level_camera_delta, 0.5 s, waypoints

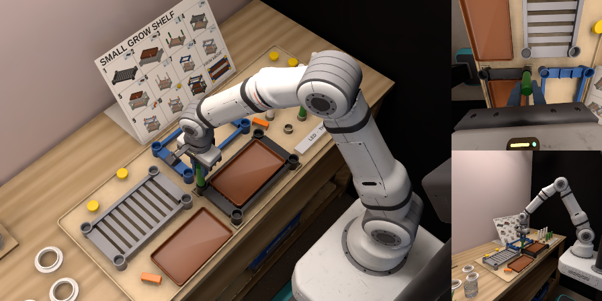R -64 1158 708, 0 100 0, -77 0 64, 21. Base. Camera 1286, 0 83 55, 100 0 0

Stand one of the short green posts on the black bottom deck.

R501505501500500500489 B500500500
